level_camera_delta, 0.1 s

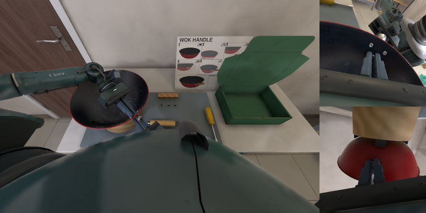R -93 417 228, -63 3 78, -73 32 -60, 7. L -116 400 247, 65 52 -55, -48 -27 -83, 7. Base. Head 12 55. Camera 1365, 0 82 57, 100 0 0

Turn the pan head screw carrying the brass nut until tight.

R500501500500500500493 L500501500540532468493 B500500500
